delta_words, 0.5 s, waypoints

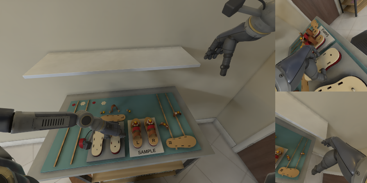R 279 189 353, 0 100 0, 5 0 100, 96, tips 15 -12 123, 21 106 124, 4 106 125, -13 107 122, -28 104 102. L -128 615 269, -3 100 6, -100 -3 -9, 32, tips 16 -15 109, 16 -79 109, 6 -45 62, -10 -43 56, -22 -42 51. Base. Camera 670, 0 68 73, 100 0 0

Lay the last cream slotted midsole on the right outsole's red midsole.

R right 0 L down 5 close 15t500490498i501510497m500500500r500500500l500500500 B500500500
